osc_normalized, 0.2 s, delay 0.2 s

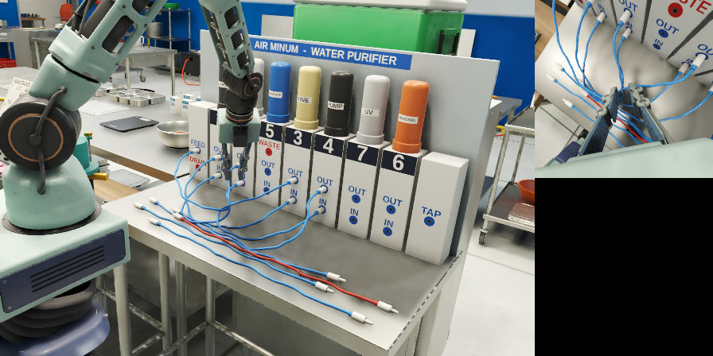R 532 38 150, 28 30 -91, 75 -67 1, 22. Base. Camera -316 -682 563, 76 55 -36, 60 -80 5

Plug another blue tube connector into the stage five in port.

[-0.096, 0.211, -0.041, 0.003, 0.002, 0.229, 0.67, 0.000, 0.000, 0.000]
